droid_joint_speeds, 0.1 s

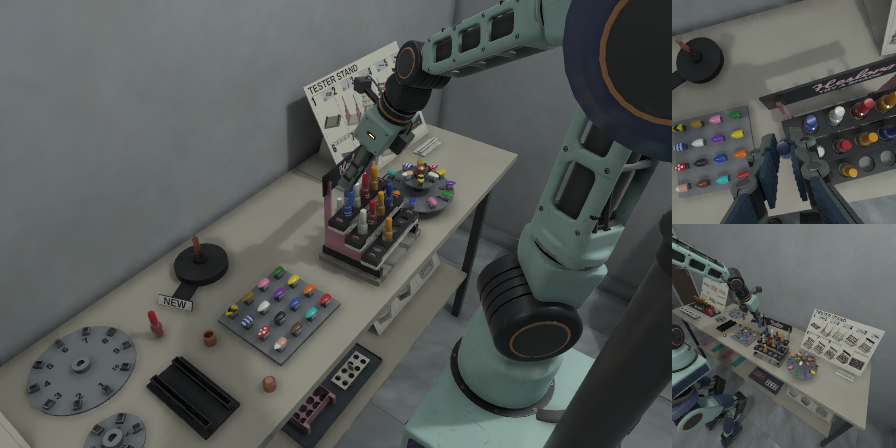R joints -38 -10 -65 128 7 35 -35, 425 -160 254, 44 3 -90, 4 -100 -1, 13. Torso joints 314. Base. Camera -22 472 796, 46 -60 -65, -79 -61 0

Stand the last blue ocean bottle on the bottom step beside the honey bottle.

[-0.18, -0.13, -0.80, -0.15, 0.08, 0.23, -0.77, 0.94, 0.001, 0.000, 0.000, 0.00]
